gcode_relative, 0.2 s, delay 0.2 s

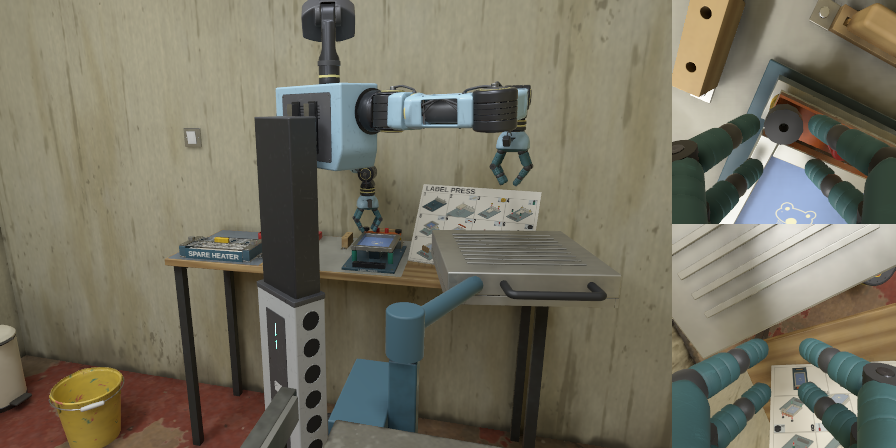R 387 -386 1216, 0 0 -100, -35 94 0, 21, tips 19 -18 131, 19 18 131, -19 18 131, -19 -18 131. L 414 247 948, 0 0 -100, 88 -48 0, 33, tips 19 24 131, 19 -25 131, -19 -23 131, -19 24 131. Base. Camera -789 -1119 1426, 59 77 -25, 79 -61 -2

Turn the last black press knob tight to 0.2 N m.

T1 G91 G1 X0.0 Y0.0 Z0.0 A0.0 B0.0 C0.0 S20.1
T2 G91 G1 X0.0 Y0.0 Z0.0 A0.0 B0.0 C0.0 S33.3
